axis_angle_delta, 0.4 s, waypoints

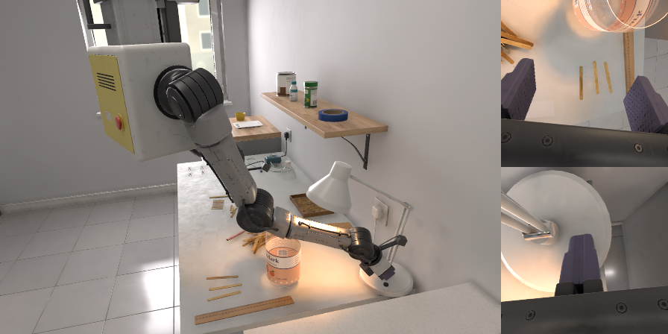R 517 -496 71, 57 -27 -78, -42 -91 0, 0. L 263 -115 263, 14 -37 -92, -70 -69 17, 94. Base. Camera -315 -914 791, 55 75 -37, 79 -61 -4

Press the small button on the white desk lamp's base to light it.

right position: -7.7 0.4 3.1; rotation: -1.00 0.08 0.02 0.1; gripper: 5.2
left position: -0.1 0.0 0.0
base: 0.0 0.0 0.0
